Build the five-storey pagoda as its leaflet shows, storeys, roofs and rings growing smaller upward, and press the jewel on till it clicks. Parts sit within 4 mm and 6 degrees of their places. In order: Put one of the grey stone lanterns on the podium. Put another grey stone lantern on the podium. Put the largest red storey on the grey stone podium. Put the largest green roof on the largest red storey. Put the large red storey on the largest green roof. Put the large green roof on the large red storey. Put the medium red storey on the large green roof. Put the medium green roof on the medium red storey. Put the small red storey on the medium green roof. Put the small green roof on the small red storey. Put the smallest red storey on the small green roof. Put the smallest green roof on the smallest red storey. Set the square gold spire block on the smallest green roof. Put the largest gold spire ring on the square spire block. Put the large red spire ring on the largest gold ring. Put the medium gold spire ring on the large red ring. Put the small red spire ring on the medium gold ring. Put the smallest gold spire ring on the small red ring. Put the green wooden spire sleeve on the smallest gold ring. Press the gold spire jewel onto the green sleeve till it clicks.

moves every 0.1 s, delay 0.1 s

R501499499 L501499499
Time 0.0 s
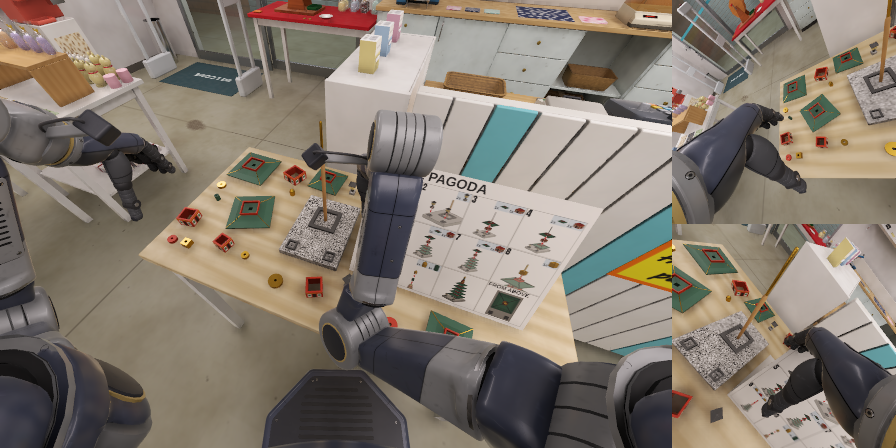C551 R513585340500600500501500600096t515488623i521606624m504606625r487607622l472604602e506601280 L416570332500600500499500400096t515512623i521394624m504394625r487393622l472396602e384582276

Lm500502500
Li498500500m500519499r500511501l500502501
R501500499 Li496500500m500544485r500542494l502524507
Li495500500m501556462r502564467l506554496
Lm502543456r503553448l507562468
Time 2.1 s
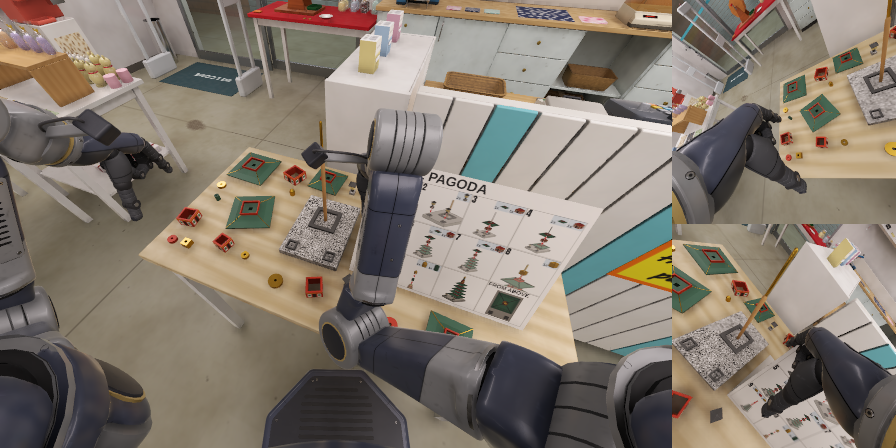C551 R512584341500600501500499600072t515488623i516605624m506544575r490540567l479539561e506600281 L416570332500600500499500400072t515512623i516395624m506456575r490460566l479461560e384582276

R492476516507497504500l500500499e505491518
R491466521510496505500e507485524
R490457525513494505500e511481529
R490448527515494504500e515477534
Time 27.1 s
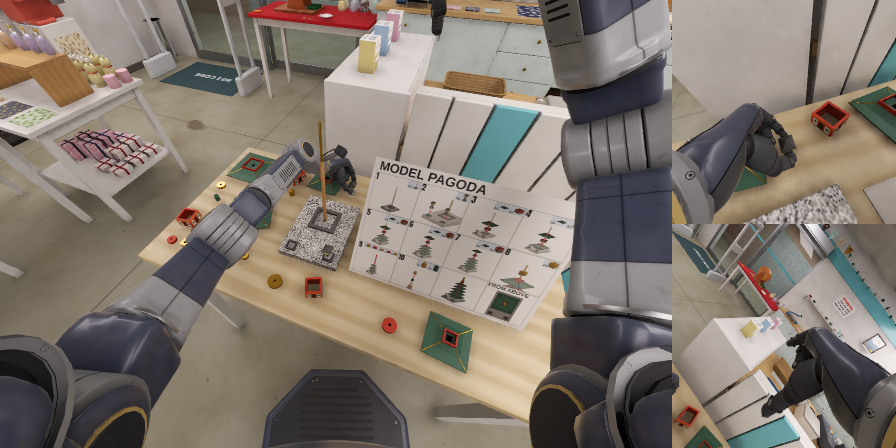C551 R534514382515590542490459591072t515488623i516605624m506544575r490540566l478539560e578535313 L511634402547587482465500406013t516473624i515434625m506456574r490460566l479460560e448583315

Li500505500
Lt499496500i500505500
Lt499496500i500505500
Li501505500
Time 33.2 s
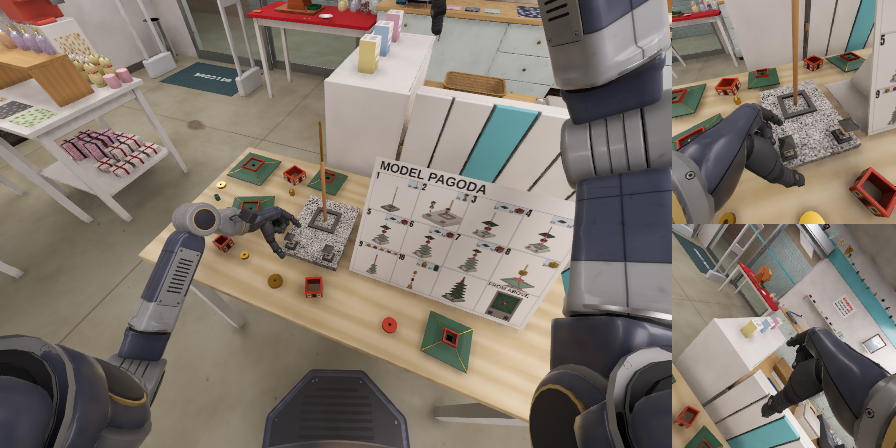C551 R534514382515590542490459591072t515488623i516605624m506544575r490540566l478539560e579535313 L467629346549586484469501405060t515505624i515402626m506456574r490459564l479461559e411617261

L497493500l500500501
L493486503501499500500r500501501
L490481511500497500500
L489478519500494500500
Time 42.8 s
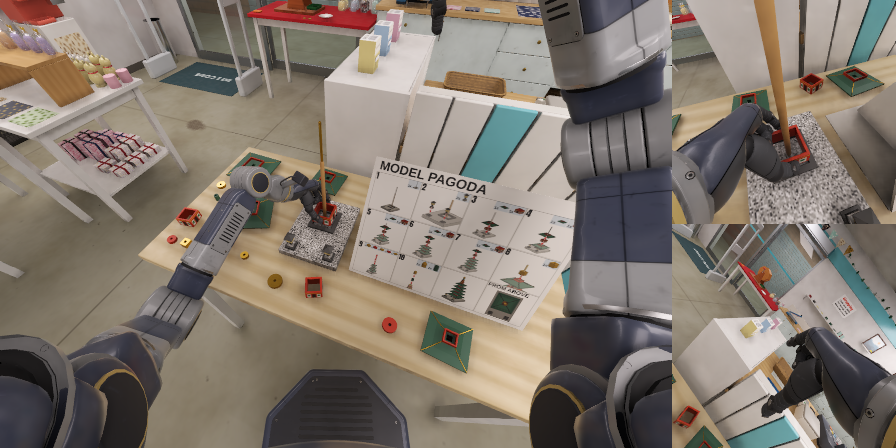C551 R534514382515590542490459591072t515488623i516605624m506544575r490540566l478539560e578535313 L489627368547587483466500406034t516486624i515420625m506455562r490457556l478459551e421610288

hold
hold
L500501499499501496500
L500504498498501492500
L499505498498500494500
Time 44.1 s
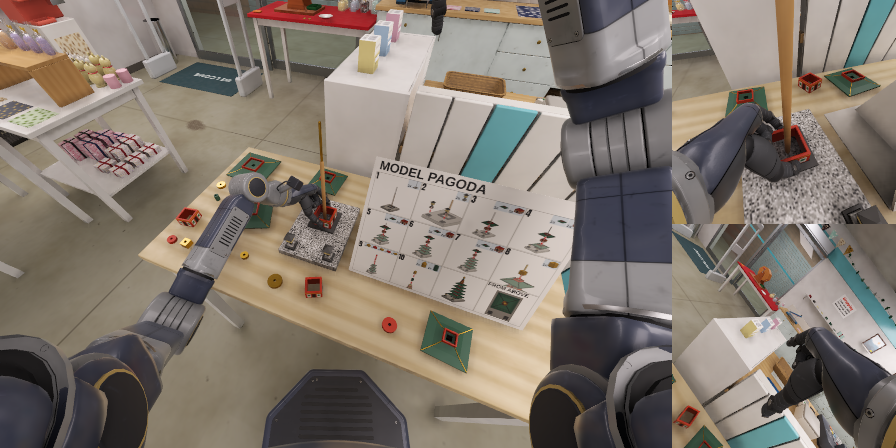C551 R534514382515590542490459591072t515488623i516605624m506544575r490540566l478539560e578535313 L489630368550585481465500406033t516486624i515420625m506455562r490457556l478459551e422611286

hold
hold
hold
Lt500492499i500508499
Lt501500500i500501500
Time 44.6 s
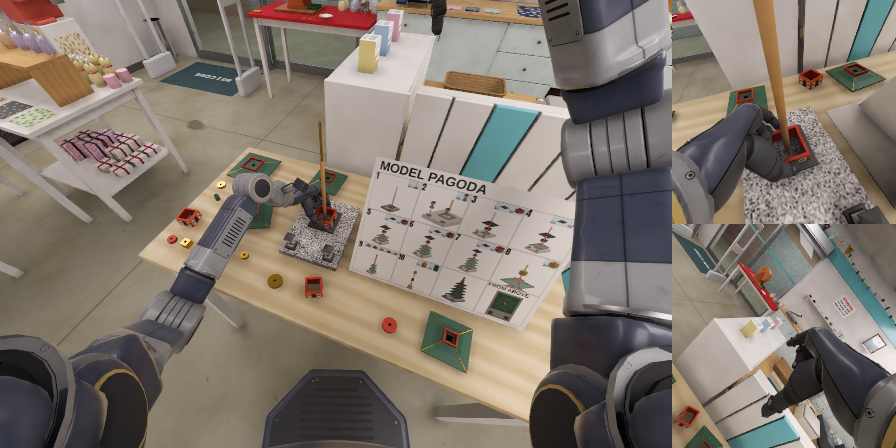C551 R534514382515590542490459591072t515488623i516605624m506544575r490540566l478539560e578535313 L489631368547586482465500406035t516487624i515419625m506455562r490457556l478459551e422611286

Lt500502500i500499500
Lt500503500i500498500
Lt500504500i500497500
Lt500508500i500492500m500501503r500501502l500501502
Lt500513500i501487500m500501506r500503503l500501504
Lr500501505l500501503
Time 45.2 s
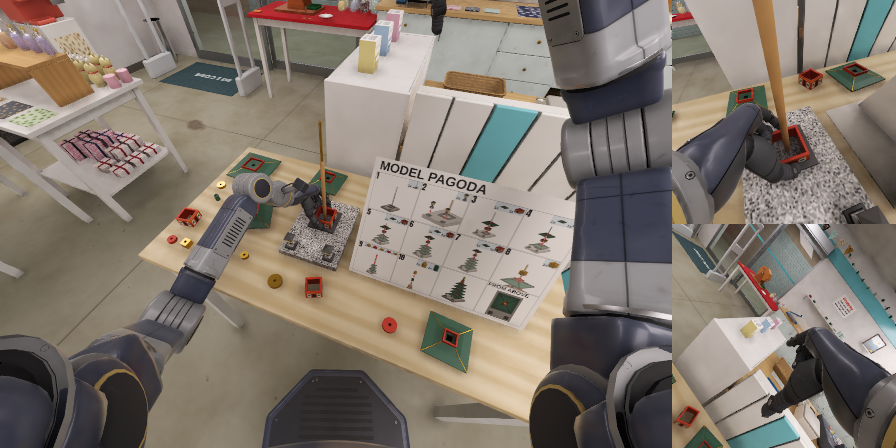C551 R534514382515590542490459591072t515488623i516605624m506544575r490540566l478539560e578534313 L489631368547586482465500406044t515493624i515413625m506455564r490458557l478459552e422611286

Li500494500m500500506r500501503l501501505
Lm500500506r500500502
L498496500r500499504l501501504
L495490501m500501503r500500504
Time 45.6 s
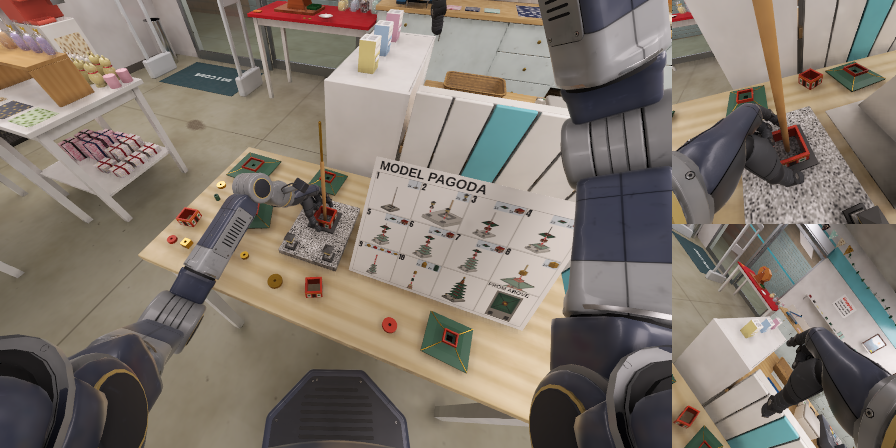C551 R534514382515590542490459591072t515488623i516605624m506544575r490540566l478539560e578535313 L489631368547586482465500406057t515502624i515404625m506456572r490459561l479460557e422611286

L488482501500499500500
L479475499500496500500m500500501l500500501
L470473494500492500500r500501501
L461475487500488500500r500501501e485504483
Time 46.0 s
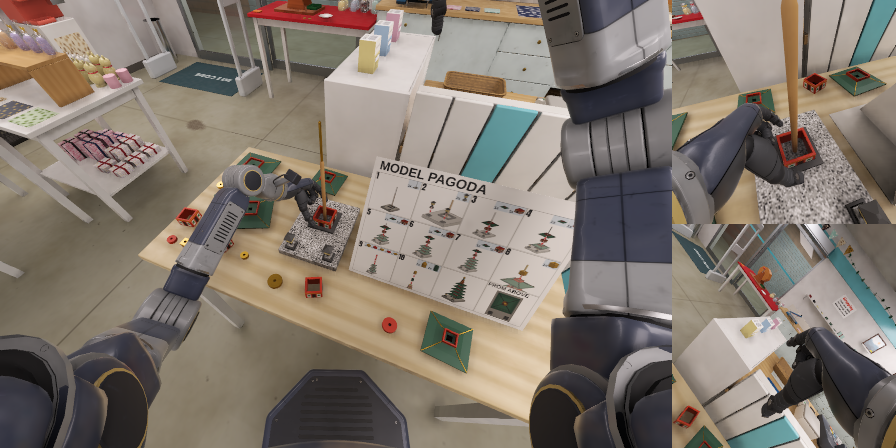C551 R534514382515590542490459591072t515488623i516605624m506544575r490540566l478539560e578535313 L482622368548587485470500405057t515502624i515404625m506457574r490459565l479461559e418610285

L457479481500485500500e486508476
L456483479500483500500r500500501e491510473
L456486479500483500500
L457489479499483500500
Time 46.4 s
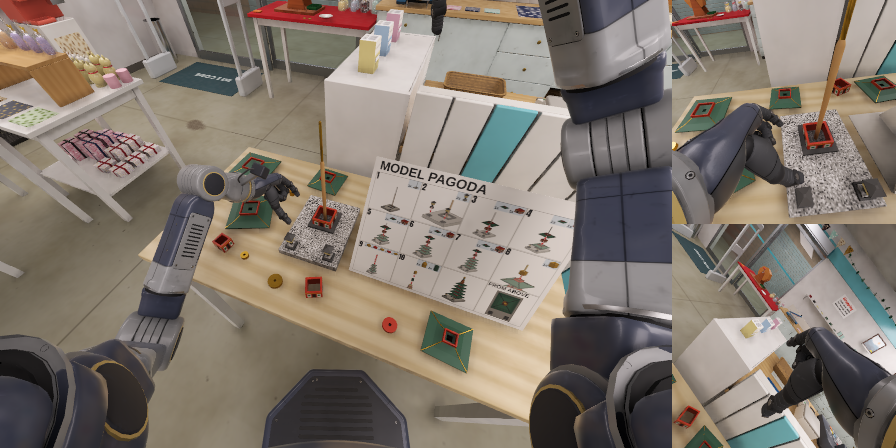C551 R534514382515590542490459591072t515488623i516605624m506544575r490540566l478539560e579535313 L464614361550586497493501400057t515502624i515404625m506456574r490460566l479461560e414615273

L458492479499482500500
L458494479499482500500
L457496478499482501500
L456497478500482501500
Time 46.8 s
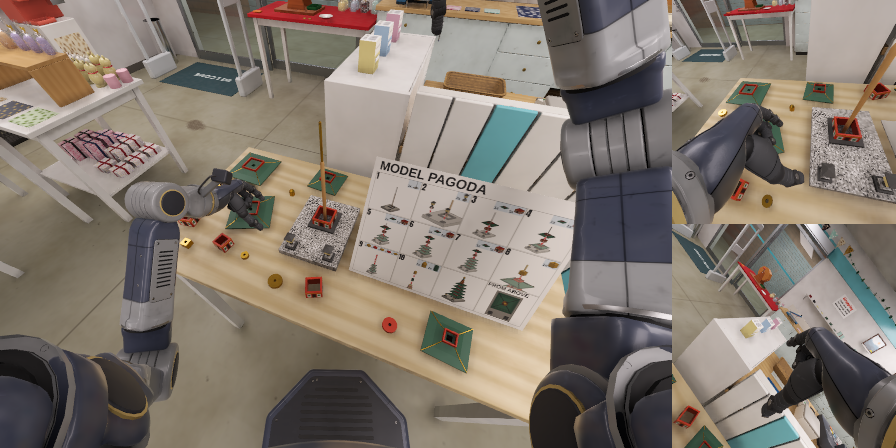C551 R534514382515590542490459591072t515488623i516605624m506544575r490540566l478539560e579535313 L445610353549586510520500402057t515502624i515404625m506456574r490460566l479461560e417620262

L457499479500484500500e506507480
L461501481499487500500e504505483
L467502484499491500500e504503488
L475502487500494500500e504502491
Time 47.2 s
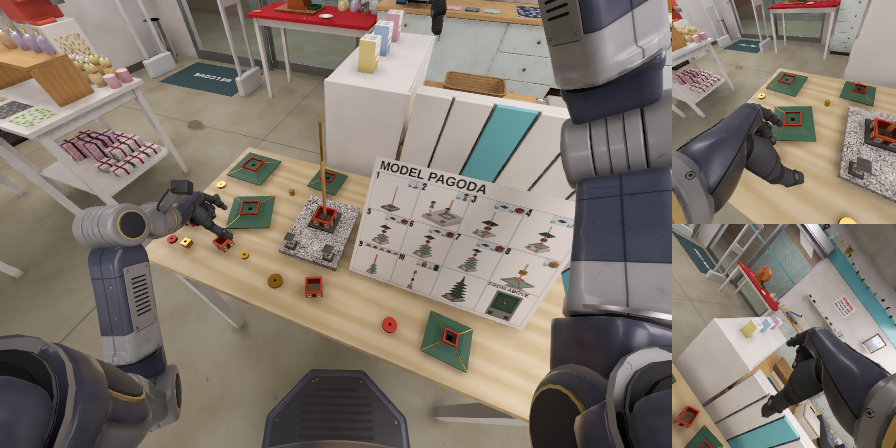C551 R535514382515590542490459591072t515488623i516605624m506544575r490540566l478539560e579535313 L426610345546586521542500409057t515502624i515404625m506456574r490460566l479461560e420622255

L482501490500496501500
L488500494500497501500
L494500496
L498500498
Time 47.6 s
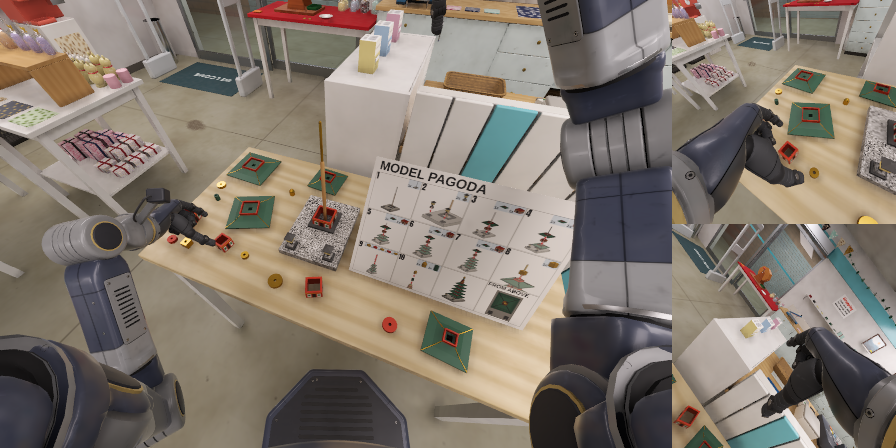C551 R534514382515590542490459591072t515488623i516605624m506544575r490540566l478539560e579535313 L419611341544587524547500412057t515502624i515404625m506456574r490460566l479461560e421623252

hold
hold
hold
R500495499e499496500 L500495499e499495501
R500487499e499488500 L500487499e499487501
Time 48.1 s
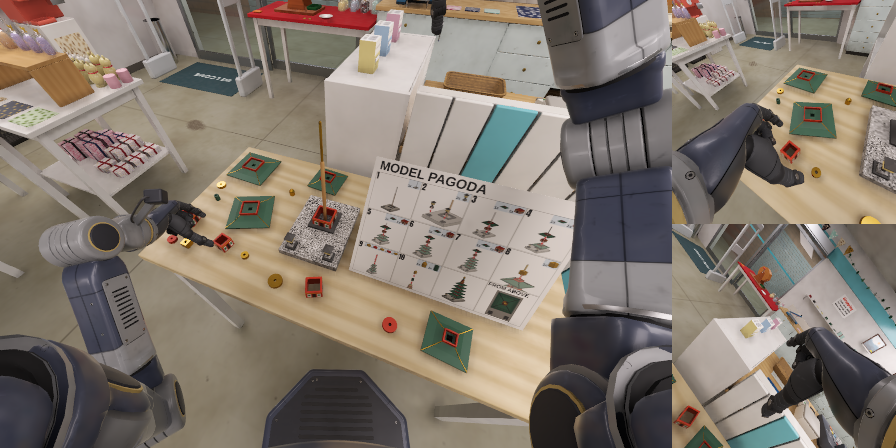C551 R534514382515590542490459591072t515488623i516605624m506544575r490540566l478539560e578534313 L419611341544587524547500412057t515502624i515404625m506456574r490460566l479461560e421622253

R500479498e499481500 L500480499e498480501
R501474498e498477500 L501475499e496477503
R501474498e498477500 L501474499e495477504
R501479499e499480500 L501478499e498479502
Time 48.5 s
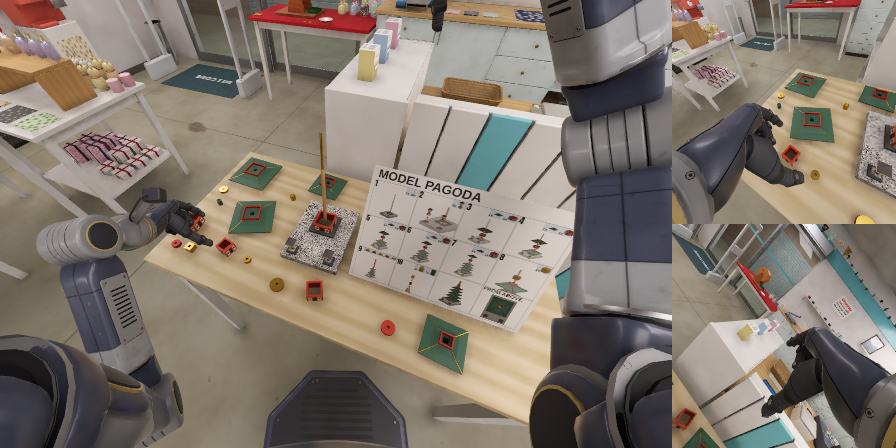C551 R534513382515590542490459591072t515488623i516605624m506544575r490540566l478539560e578534313 L419610341544587524547500412057t515502624i515404625m506456574r490460566l479461560e420622253

R500481499e500482501 L500480499e500480501
R501481499e500481501 L500480499e500480501
R501480498e500481500 L500481499e500480500
R501484498e501484501 L500485499e503482498
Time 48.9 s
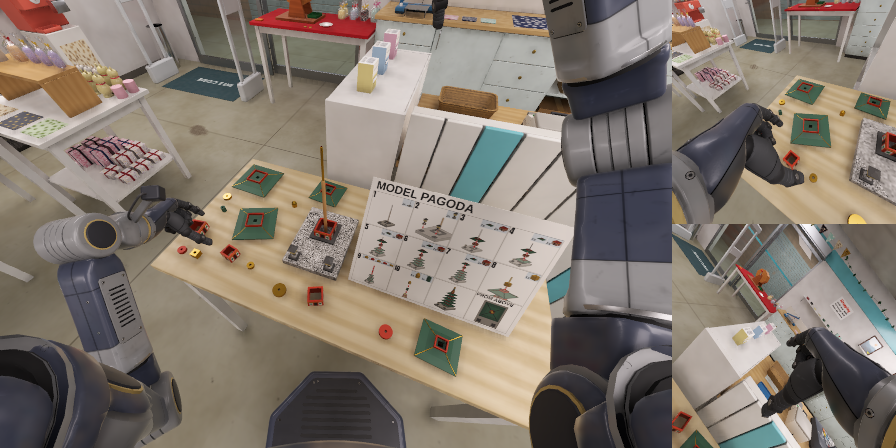C551 R535512382515590542490459591072t515488623i516605624m506544575r490540566l478539560e578532313 L419609341544587524547500412057t515502624i515404625m506456574r490460566l479461560e419621253

R500492499e501491501 L501492499e505488498
Le503495499
hold
L500499499
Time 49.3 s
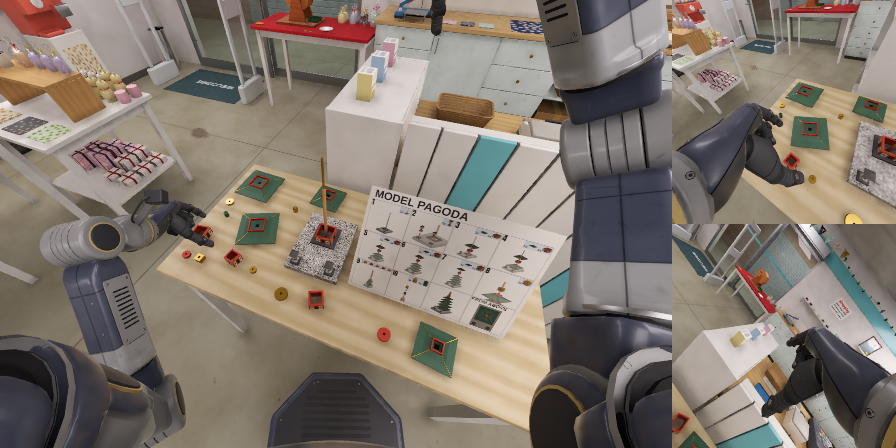C551 R534514382515590542490459591072t515488623i516605624m506544575r490540566l478539560e578535313 L419611341544587524547500412057t515502624i515404625m506456574r490460566l479461560e421623252

hold
hold
B501502496
B504508487
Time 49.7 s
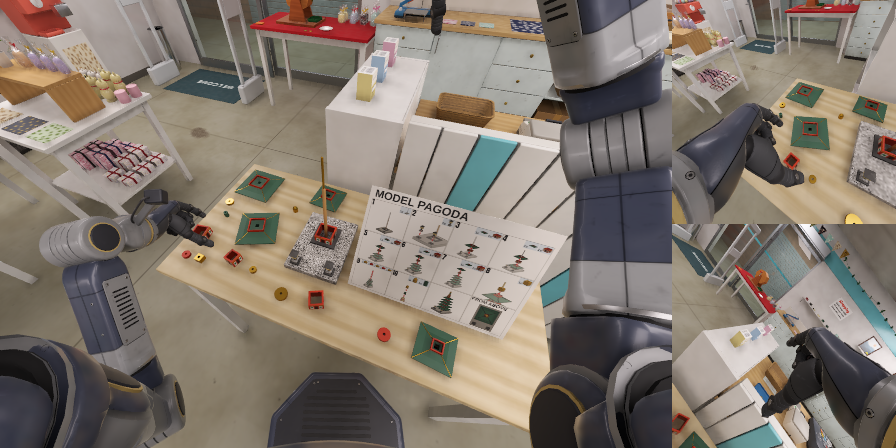C551 R534514382515590542490459591072t515488623i516605624m506544575r490540566l478539560e578535313 L419611341544587524547500412057t515502624i515404625m506456574r490460566l479461560e421623252

B508514475
B512520464
B515525454
B518530446
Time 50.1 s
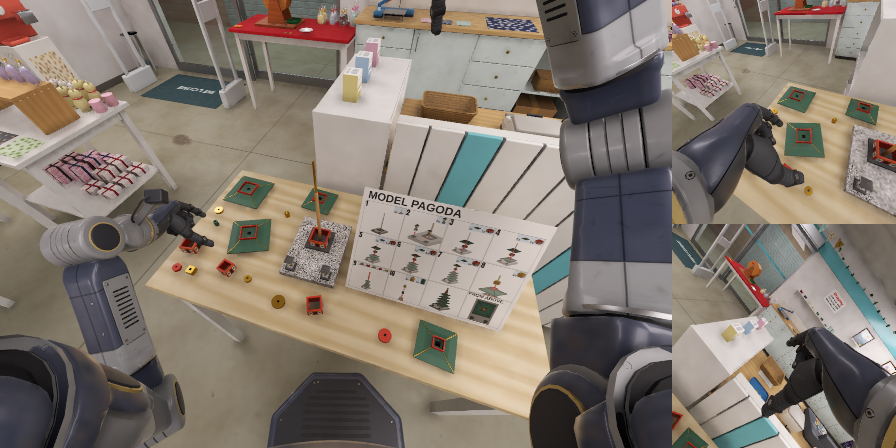C551 R534514382515590542490459591072t515488623i516605624m506544575r490540566l478539560e578535313 L419611342544587524547500412057t515502624i515404625m506456574r490460566l479461560e420623253

B521534438
R500499498 B523538432
B525540427
B526541424
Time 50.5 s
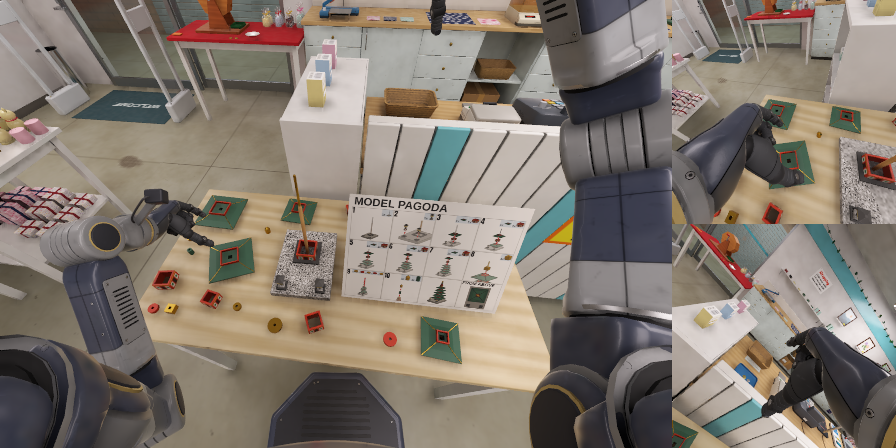C551 R534514382515590542490459591072t515488623i516605624m506544575r490540566l478539560e578535313 L419611342544587524547500412057t515502624i515404625m506456574r490460566l479461560e421623253

B527542422
B527542423
B526541425
B524539429
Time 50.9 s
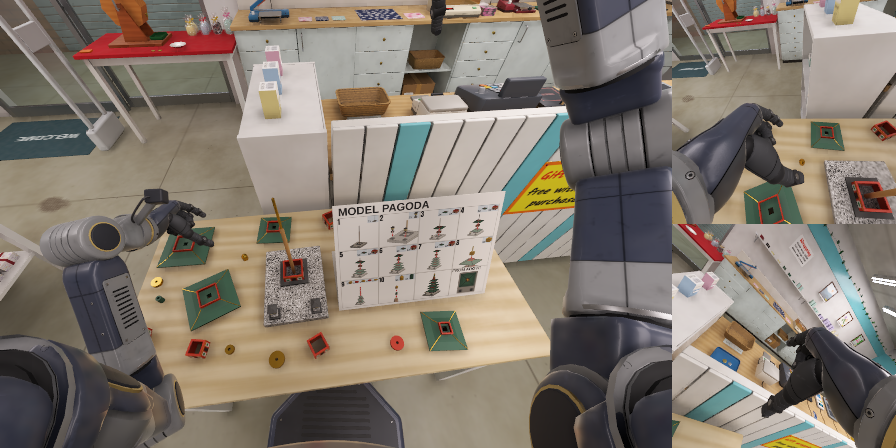C551 R534514382515590542490459591072t515488623i516605624m506544575r490540566l478539560e579535313 L419611341544587524547500412057t515502624i515404625m506456574r490460566l479461560e421623252

B522536434
B520532440
B518528448
B514523457
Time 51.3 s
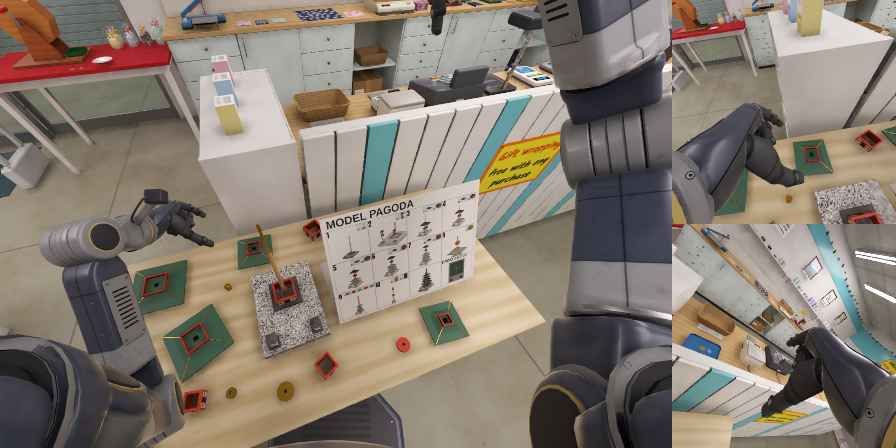C551 R535514382515590542490459591072t515488623i516605624m506544575r490540566l478539560e579535313 L419611341544587524547500412057t515502624i515404625m506456574r490460566l479461560e421623252

B510518468
L501498498500500500500 B507512479
B503506490
hold
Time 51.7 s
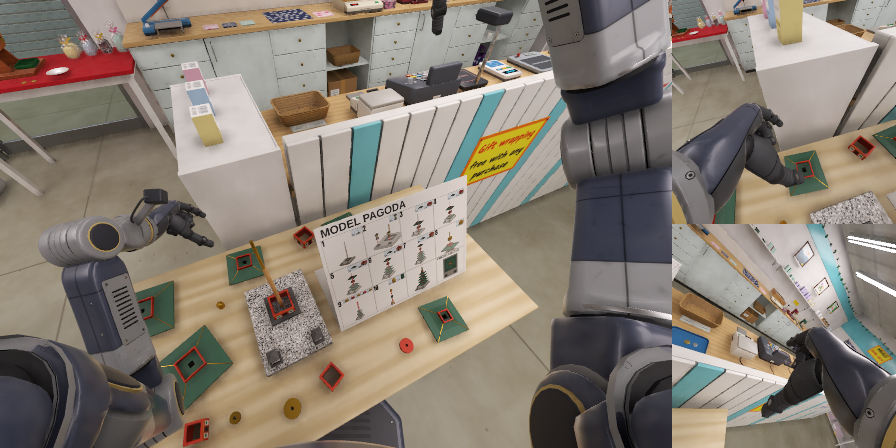C551 R535514382516590542490459591072t515488623i516605624m506544575r490540566l478539560e579535312 L419611341544587523547500412057t515502624i515404625m506456574r490460566l479461560e421623252

hold
hold
hold
hold
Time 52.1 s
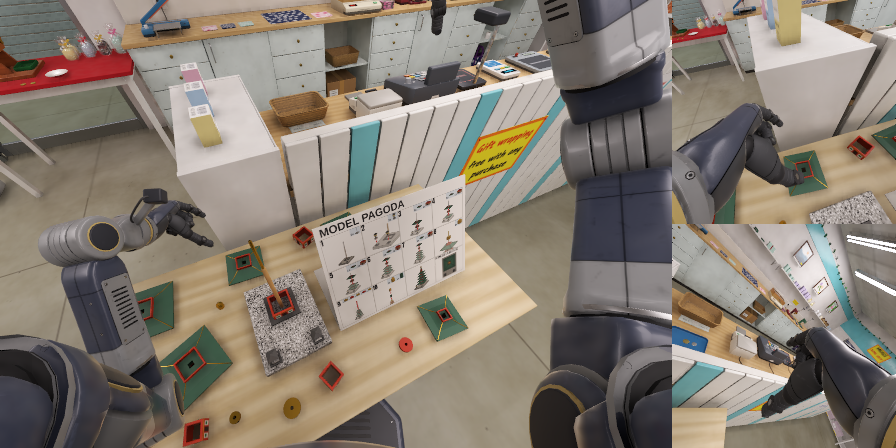C551 R534514382515590542490459591072t515488623i516605624m506544575r490540566l478539560e578535313 L419611341544587523547500412057t515502624i515404625m506456574r490460566l479461560e420623253

hold
hold
hold
L500494498t499504500i500496500
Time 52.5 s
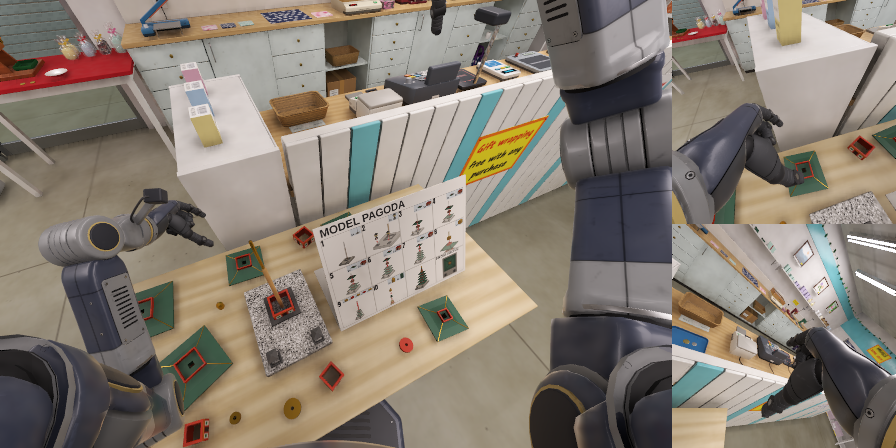C551 R534514382515590542490459591072t515488623i516605624m506544575r490540566l478539560e578535313 L419611341544587523547500412057t515502624i515404625m506456574r490460566l479461560e420623252

L497490497
L491495493t500503500
L483503488
L476513482
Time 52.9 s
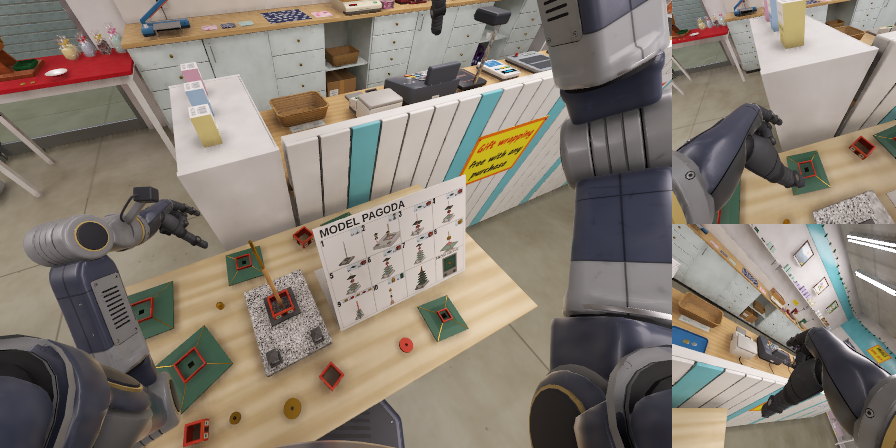C551 R534514382515590542490459591072t515488623i516605624m506544575r490540566l478539560e578535313 L415609338544587523547500412063t515506624i515400625m506456574r490460566l479461560e419622252

L470519478
L466523476
L465526475500501500500
L465527475500502500500
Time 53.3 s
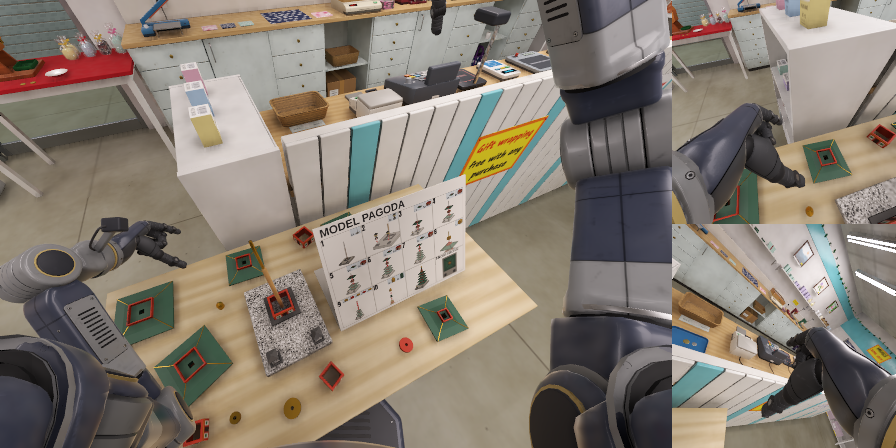C551 R534514382515590542490459591072t515488623i516605624m506544575r490540566l478539560e578535313 L400619329544586523546500411063t515506624i515400625m506456574r490460566l479461560e426625246

L464526475500502500500
L464526474500502500500
L464526474500502501500
L464526475499503501500
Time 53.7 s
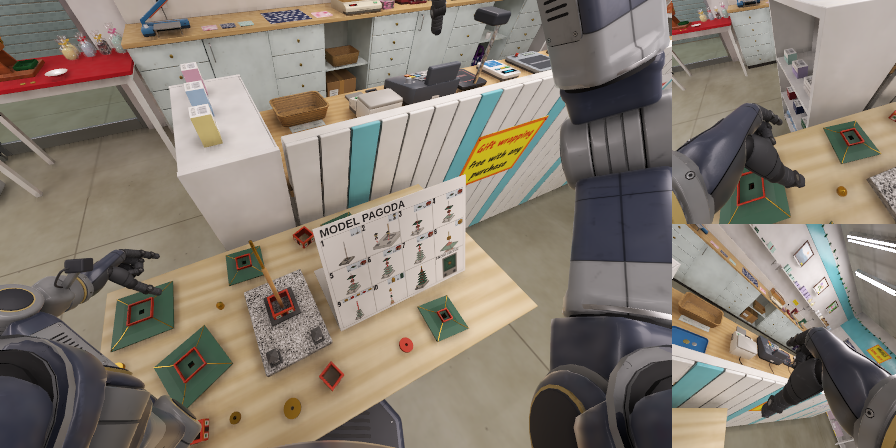C551 R534514382515590542490459591072t515488623i516605624m506544575r490540566l478539560e579535313 L384631318545586522544500410063t515506624i515400625m506456574r490460566l479461560e427625244

L466525476
L470523479500502500500e490497501
L475521482e492498505
L483519487500501501500e495498504
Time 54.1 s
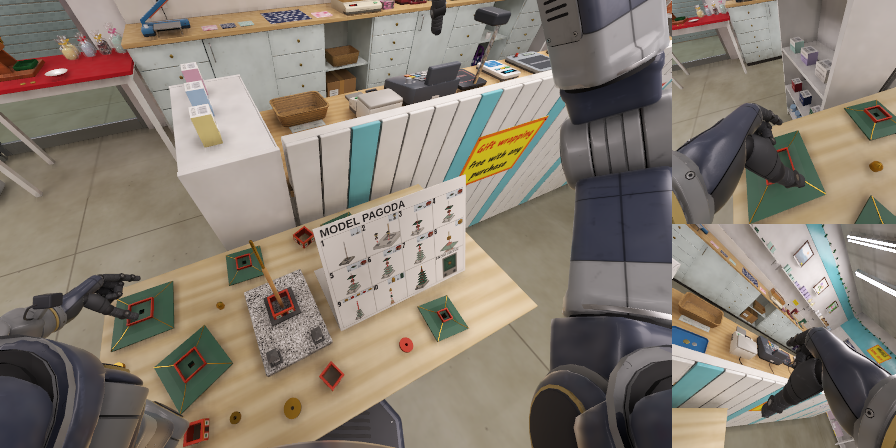C551 R534514382515590542490459591072t515488623i516605624m506544575r490540566l478539560e579535313 L371642309546586521541500409063t515506624i515400625m506456574r490460566l479461560e422623245

L490517491
L495513495
L498508498
L500504499
